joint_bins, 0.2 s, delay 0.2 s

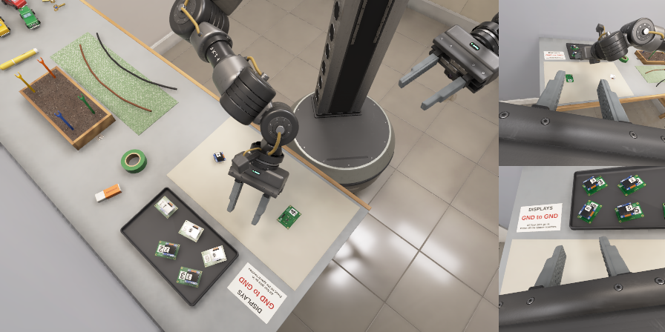R joints 36 47 -41 94 -44 -68 -67, 622 -455 897, 60 -38 -71, -54 -84 1, 50. L joints 52 15 -63 118 -35 -40 -107, 485 -128 1095, 42 -85 -33, -90 -44 1, 48. Torso joints 806. Camera 845 -427 1556, -45 -2 -89, 5 100 -4

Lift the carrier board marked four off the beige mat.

128 109 117 128 135 97 141 116 132 130 129 132 123 128 136 111 128
